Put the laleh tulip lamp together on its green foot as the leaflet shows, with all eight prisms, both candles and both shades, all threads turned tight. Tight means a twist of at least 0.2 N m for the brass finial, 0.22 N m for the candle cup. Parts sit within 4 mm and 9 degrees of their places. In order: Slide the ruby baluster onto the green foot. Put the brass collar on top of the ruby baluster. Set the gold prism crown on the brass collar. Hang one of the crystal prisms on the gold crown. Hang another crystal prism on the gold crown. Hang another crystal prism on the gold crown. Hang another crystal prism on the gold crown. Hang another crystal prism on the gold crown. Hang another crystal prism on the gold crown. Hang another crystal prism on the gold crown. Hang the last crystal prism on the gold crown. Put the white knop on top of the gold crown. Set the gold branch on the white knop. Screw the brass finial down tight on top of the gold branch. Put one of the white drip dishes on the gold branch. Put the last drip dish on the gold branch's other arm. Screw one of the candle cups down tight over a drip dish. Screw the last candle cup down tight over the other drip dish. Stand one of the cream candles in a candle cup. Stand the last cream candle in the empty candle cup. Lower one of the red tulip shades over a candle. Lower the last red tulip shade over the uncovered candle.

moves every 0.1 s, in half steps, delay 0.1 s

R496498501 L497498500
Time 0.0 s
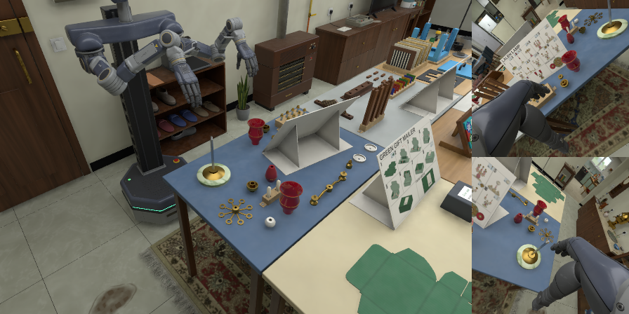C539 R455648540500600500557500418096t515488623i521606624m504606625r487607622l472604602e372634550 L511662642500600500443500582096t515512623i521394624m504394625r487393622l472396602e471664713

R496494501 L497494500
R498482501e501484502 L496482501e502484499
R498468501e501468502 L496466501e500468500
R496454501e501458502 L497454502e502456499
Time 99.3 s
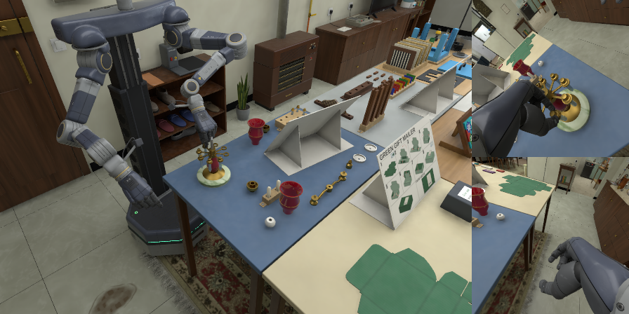C539 R433689434532591525560501420025t515519624i515574625m507544574r490540566l479539559e351664489 L467690517503600498443504582002t515466624i516442626m506455564r490457557l478459551e508616589

hold
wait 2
L503508497
hold
hold
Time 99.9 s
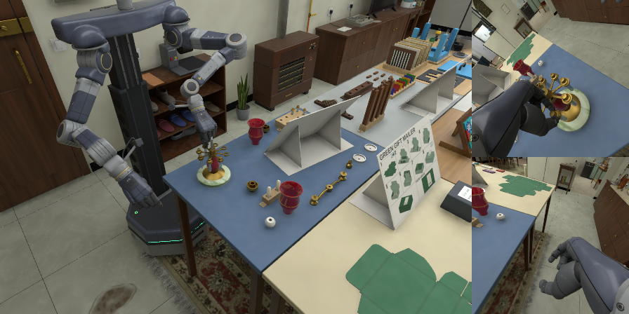C539 R433689434532591525560501420025t515519624i515574625m507544574r490540566l479539559e351664489 L467691517503600498443504582002t515466624i516442626m506455564r490457557l478459551e508616589

hold
Lt501497499i501504499
Lt500499500i500501500
Lt500501500i500498500
L501504497t500503500i499497500
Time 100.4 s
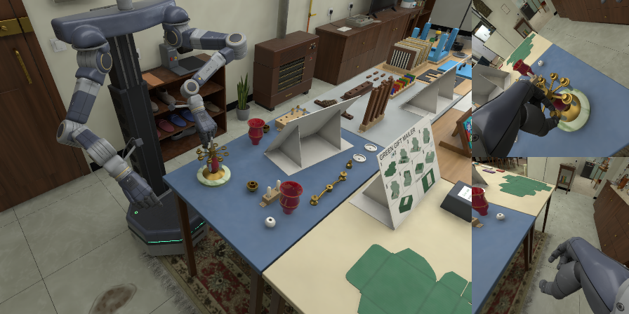C539 R433689434532591525560501420025t515519624i515574625m507544574r490540566l479539559e351664489 L467691517503600498443504582003t515467624i516442626m506455564r490457557l478459551e508616589

L501492497t500504500i499496500
L502478499t500506500i499492500m500500502r500501502l500501501
L509466505t500503500m500501505r500502503l501503503
Re470514531 L518460516501498502500i500496500m500500504r500503504l501502505e509458520
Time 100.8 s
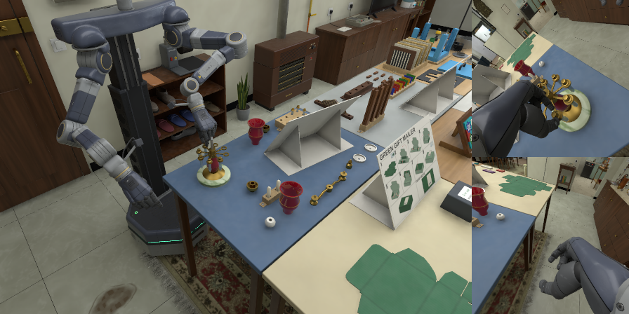C539 R433689434532591525560501420025t515519624i515574625m507544574r490540566l479539559e351664489 L467688517503600498443504582010t515471624i515438626m506455565r490458557l478459551e508615589

L542468536501494502500m500501506r500501506l500501503e518454551
L565484557503492501500m500501505l500500502e522460578
L578498570503492501500l500500502e522468602
L583506573501492502500m500500502r500500502e513472612
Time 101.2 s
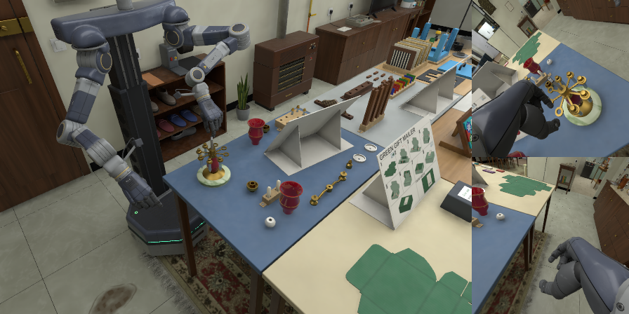C539 R433690434532591525560501420025t515519624i515574625m507544574r490540566l479539559e351664489 L476680525503600498440503580013t515473624i515433626m506457571r490460563l478461555e512609601

L585510572501492502500m500499502r500500502e505468618
L583514573501492502500l501500502e493466617
L582514571503494501500
L583516572503494501500
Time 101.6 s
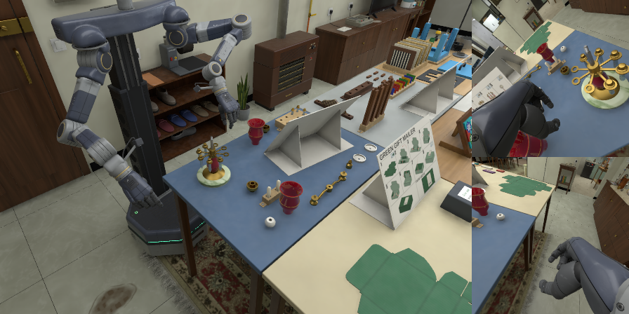C539 R433689434532591525560501420025t515519624i515574625m507544574r490540566l479539559e351663489 L494681543503600498435503576013t515473624i515433626m507456574r490460566l479461558e514604624

L584516574501492502500l500500501e464470619
L585514574501492502500e457460614
L585516574501492502500e452460603
L585516574500490500500e448460595
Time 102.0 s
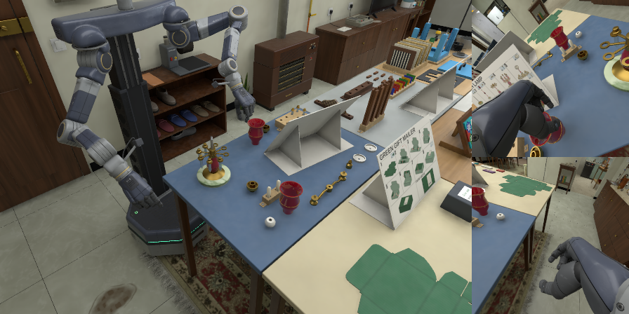C539 R433689434532591525560501420025t515519624i515574625m507544574r490540566l479539559e351664489 L511684559502600499431502573013t515473624i515434626m507456574r490460566l479461559e509599642

L585514574501490502500e444472600
L586514575501492502500e442480592
L589514576500492500500e442480585
L589516576503492501500e445480577
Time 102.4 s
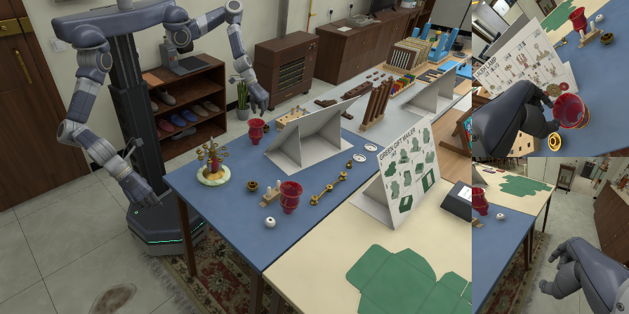C539 R433689434532591525560501420025t515519624i515574625m507544574r490540566l479539559e351664489 L529686576502600499427502568013t515473624i515434626m507456574r490460566l479461559e504595653

L589514576501492502500e447486572
L589514576500492500500e448498574
L587512577500492500500e446518579
L587512577501492502500e445526577
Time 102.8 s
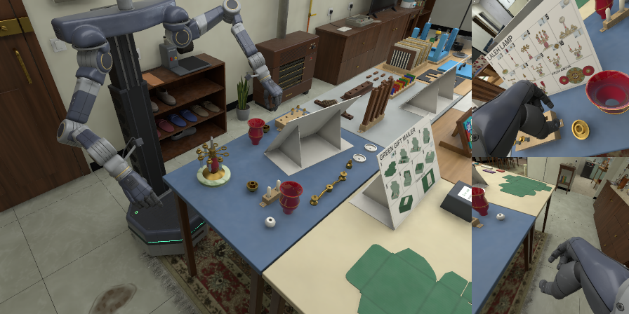C539 R433689434532591525560501420025t515519624i515574625m507544574r490540566l479539559e351664489 L547689593501600500423501563013t515473624i515434626m507456574r490460566l479461559e500596659

L590514578500492500500e449530567
L591514576502492499500e452532559
L587516573502492499500e458536549
L583520568502494499500e463536540
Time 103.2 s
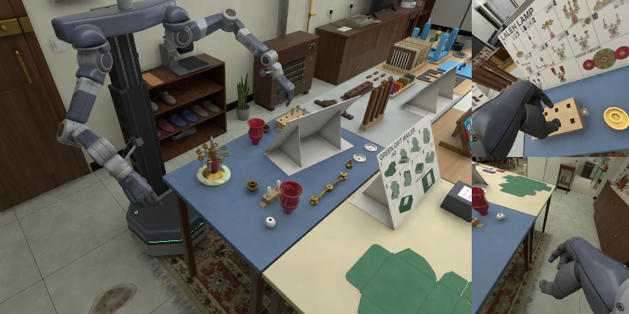C539 R433689434532591525560501420025t515519624i515574625m507544574r490540566l479539559e351664489 L565692610500600500419500558013t515473624i515434626m507456574r490460566l479461559e497609666

L566526554501494497500e471526533
L547528536e469516534
L528518518499498498500
L513510505500498500500
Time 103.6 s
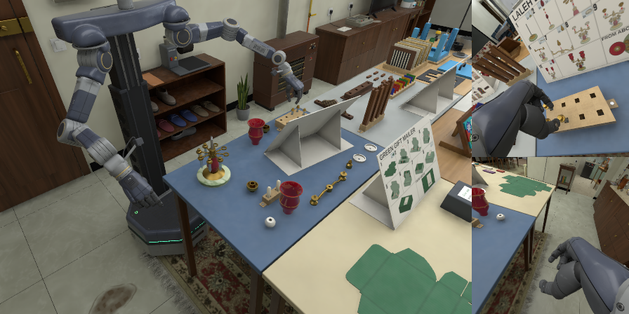C539 R433689434532592525560501420025t515519624i515574625m507544574r490540566l479539559e351663489 L578696622500600500416500555013t515473624i515434626m507456574r490460566l479461559e498620664

hold
hold
hold
hold
